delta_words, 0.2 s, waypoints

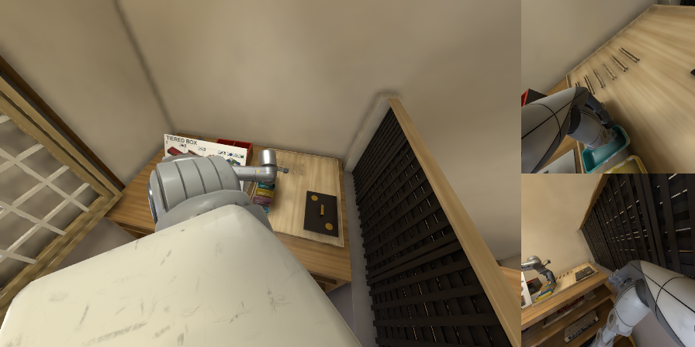R 151 640 -191, -37 52 77, 85 -14 50, 104, tips 9 -10 133, 25 112 135, 6 113 135, -11 113 131. L 59 733 581, -6 97 -23, -24 -24 -94, 0, tips 17 -42 134, 24 -57 134, 6 -56 132, -11 -44 71. Base. Head 64 48. Camera 764, 0 75 66, 100 0 0

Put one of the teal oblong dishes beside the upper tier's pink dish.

R right 0 tipaway 0t500500500i500500500m500500500r500500500 L up 7t503486495i499507497m500506496r500500500 B500500500
